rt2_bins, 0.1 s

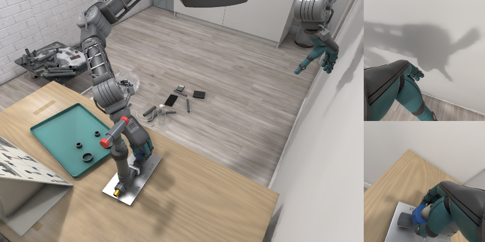R 541 -454 84, -1 -1 -100, 86 51 -1, 40, tips 15 18 124, 24 72 125, 6 73 125, -10 40 61. L 556 128 317, -3 -6 -100, -8 -100 6, 96, tips 15 12 123, 21 -106 124, 4 -106 125, -13 -107 122. Base. Camera 1077 -514 766, -66 25 -71, 31 95 5

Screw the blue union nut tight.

0 128 128 128 128 128 96 189 128 128 128 128 128 128 128 128 128 128 128 127 128 128 128 128 128 128 0 128 128 128 128 128 128 128 128 128 128 128 128 128 128 128
